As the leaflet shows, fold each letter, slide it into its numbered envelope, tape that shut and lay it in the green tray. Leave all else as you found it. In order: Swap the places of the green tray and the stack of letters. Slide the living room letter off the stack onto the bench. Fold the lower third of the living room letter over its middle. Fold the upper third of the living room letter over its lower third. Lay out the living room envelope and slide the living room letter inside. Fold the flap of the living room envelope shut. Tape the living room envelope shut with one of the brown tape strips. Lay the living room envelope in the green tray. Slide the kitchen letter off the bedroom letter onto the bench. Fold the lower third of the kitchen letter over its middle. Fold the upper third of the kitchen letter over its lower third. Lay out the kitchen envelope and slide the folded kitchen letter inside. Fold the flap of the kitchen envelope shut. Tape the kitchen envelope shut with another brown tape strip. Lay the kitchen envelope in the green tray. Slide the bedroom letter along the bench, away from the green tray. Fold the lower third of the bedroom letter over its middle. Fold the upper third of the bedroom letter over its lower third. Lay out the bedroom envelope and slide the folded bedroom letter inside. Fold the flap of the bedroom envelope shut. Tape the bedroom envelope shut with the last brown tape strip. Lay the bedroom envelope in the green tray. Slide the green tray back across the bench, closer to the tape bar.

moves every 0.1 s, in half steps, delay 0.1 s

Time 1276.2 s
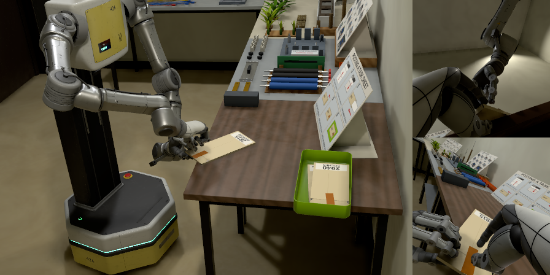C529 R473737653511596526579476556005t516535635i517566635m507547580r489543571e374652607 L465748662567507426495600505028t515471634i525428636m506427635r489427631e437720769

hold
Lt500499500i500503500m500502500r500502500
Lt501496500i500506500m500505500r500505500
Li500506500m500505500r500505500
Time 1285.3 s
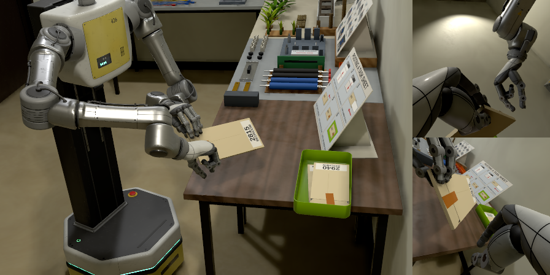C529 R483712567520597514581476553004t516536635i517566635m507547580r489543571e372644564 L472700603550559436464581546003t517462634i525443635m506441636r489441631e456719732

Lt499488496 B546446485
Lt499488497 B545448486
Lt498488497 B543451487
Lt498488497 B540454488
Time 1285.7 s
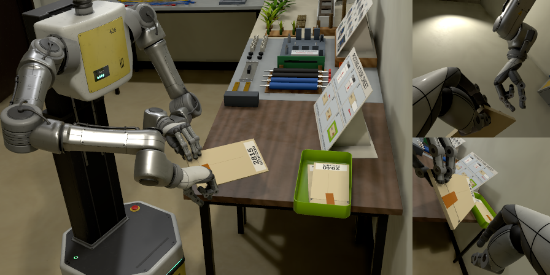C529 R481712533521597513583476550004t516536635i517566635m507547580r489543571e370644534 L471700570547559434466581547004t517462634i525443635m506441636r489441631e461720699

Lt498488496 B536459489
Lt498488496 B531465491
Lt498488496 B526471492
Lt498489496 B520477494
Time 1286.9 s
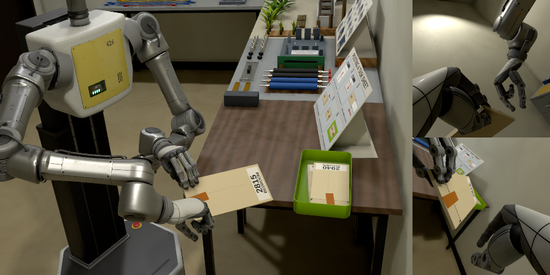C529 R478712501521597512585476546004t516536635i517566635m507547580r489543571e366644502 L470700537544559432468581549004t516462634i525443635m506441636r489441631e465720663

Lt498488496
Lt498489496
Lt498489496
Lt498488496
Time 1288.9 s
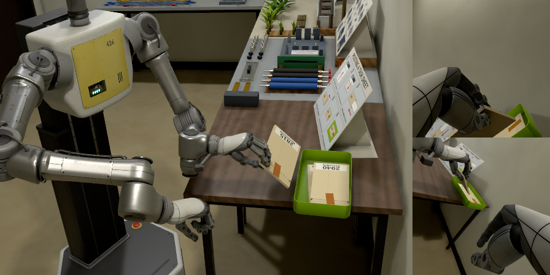C529 R478712501521597512585476546004t516536635i517566635m507547580r489543571e366644502 L530710575575566496435574518004t517462634i525443635m506441636r489441631e466720666

L610500480t499488496
L608500476500500500500t499488496
L601500479t499488497r500503499
L585500483t499488497
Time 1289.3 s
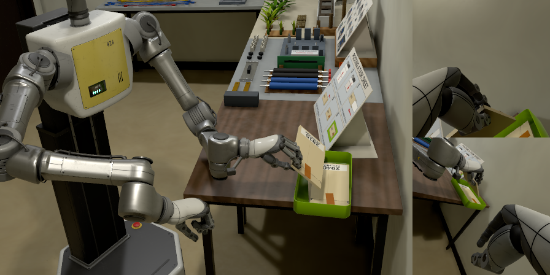C529 R478712501521597512585476546004t516536635i517566635m507547580r489543571e366644502 L553711570575566499435574517004t517462634i525443635m506441636r489441631e476713660

L561498486t499488496
L530496493t499488496
Lt499488496
Lt499488496
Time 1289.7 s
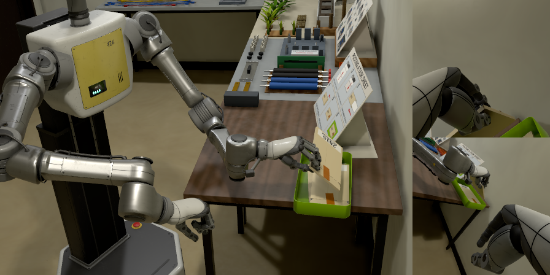C529 R478712501521597512585476546004t516536635i517566635m507547580r489543571e366644502 L563711568575566499435574517004t516462634i525443635m506441636r489442632e482707656

Lt499488496
L506504502t499488496
L520522498t499488496e513486491
L531540496t499488496
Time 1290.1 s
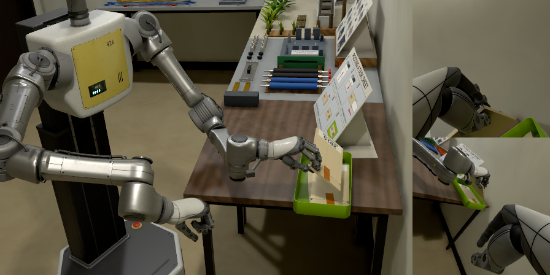C529 R478712501521597512585476546004t516536635i517566635m507547580r489543571e366644502 L564712567575566498435574517004t516462634i525443635m506441636r489442632e482707656

L530548498t499488496
L520548498t499488496
L508544498501500503500t499488496
L499540502500500507500t499488496
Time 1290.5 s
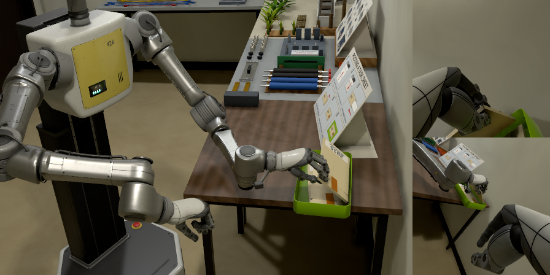C529 R478712501521597512585476546004t516536635i517566635m507547580r489543571e366644502 L570722566575566499435574517004t517462634i525443635m506441636r489442632e484704654

L487534506504500517500t499488496
L483528508506500528500t499488496
L483522508507500533500t499488497
L487518506508500531500t499487497
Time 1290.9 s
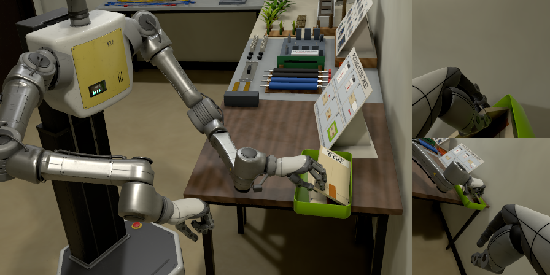C529 R478712501521597512585476546004t516536635i517566635m507547580r489543571e366644502 L567729567565576501426564519005t516464634i525443635m506441635r489444631e481706653

L491512504t499486496
L496506502502500508500t500484495i498509497m501500500
Lt500483495i498508497
L500502504t500483495
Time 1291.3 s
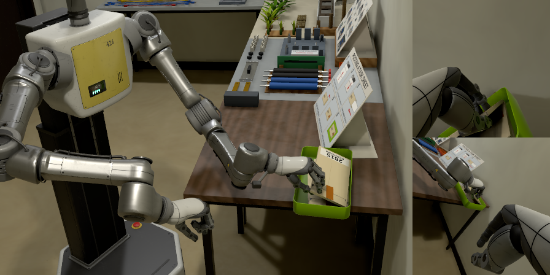C529 R478712501521597512585476546004t516536635i517566635m507547580r489543571e366644502 L565731567557582503419556520009t516467635i525442635m507440636r489444631e480706652

Lt500483495
Lt500489497i499506498m500501500
Lt500497500i500502500r499500500
Lt500501500i500499500m500499500r500499500
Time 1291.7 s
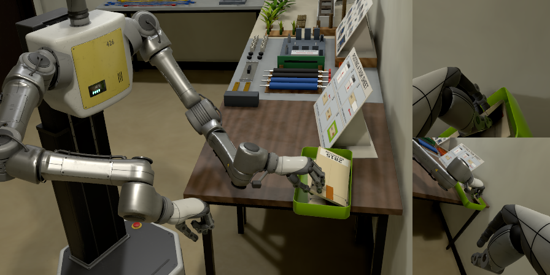C529 R478712501521597512585476546004t516536635i517566635m507547580r489543571e366644502 L565731567557582503419556520010t516467635i525442635m507440636r489444631e479706652

hold
Lt500499499i500499500m500498500r501498500
Lt500499499i500499500m500498500r500498500
Lt500502499i500496500m500496500r500496500
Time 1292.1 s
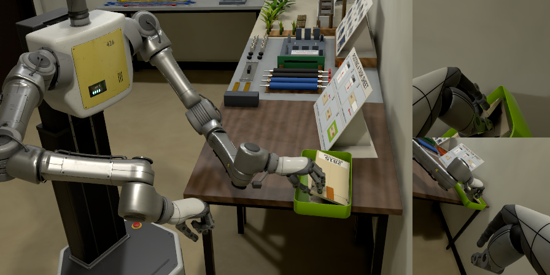C529 R478712501521597512585476546004t516536635i517566635m507547580r489543571e366644502 L565732567556583503419555520015t515470636i525440635m507438636r489442631e479706652

Lt500503499i500490500m500492500r500490500
Lt499505498i500485499m500490499r500487500
Lt499506499i500486500m499489500r500486500
Lt499507500i500489500m499489500r500488501
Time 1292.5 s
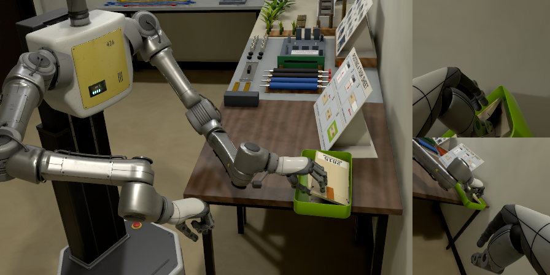C529 R478712501521597512585476546004t516536635i517566635m507547580r489543571e366644502 L565732567556583503419555520029t515474634i525428635m507429635r489431631e479706652

Lt499508500i500491500m500490500r500488501
Li500495500
hold
Lm500499500
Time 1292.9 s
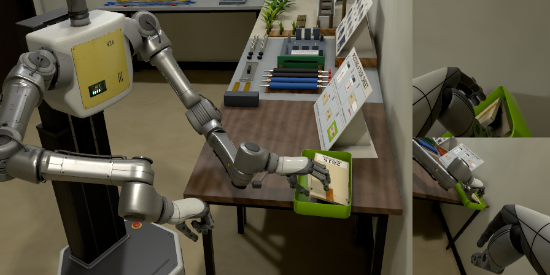C529 R478712501521597512585476546004t516536635i517566635m507547580r489543571e366644502 L565732567556583503419554520047t513482634i525418635m507418635r489418632e479706652

hold
L499500502502500501500t500499500
L498504503502500508500t500498500
L497508505503500514500
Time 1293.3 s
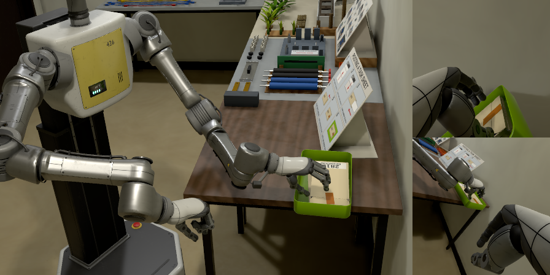C529 R478712501521597512585476546004t516536635i517566635m507547580r489543571e366644502 L565732567556583504419554521049t513483634i525418635m507418635r489417632e479706651

L501510503504500517500
L504510500505500518500
L506510499504500519500
L504510500503500518500
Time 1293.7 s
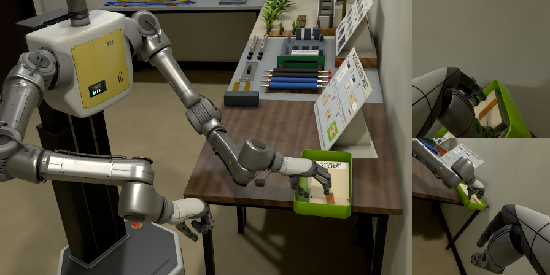C529 R478712501521597512585476546004t516536635i517566635m507547580r489543571e366644502 L565735567545589507412543522047t513481634i525418635m507417635r489417632e479704649

L506510502504500517500
L506510502505500518500
L506508502506500520500
L502496501504500519500
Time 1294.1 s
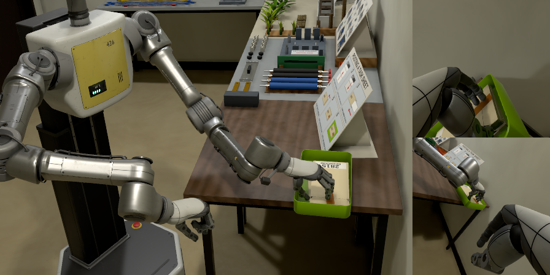C529 R478712501521597512585476546004t516536635i517566635m507547580r489543571e366644502 L566738567533594510407530523047t513481634i525418635m507417635r489417632e480701645

L495468504501500513500
L490442505
L485424509500500500500e511496505
L481424519499500497500e514502516
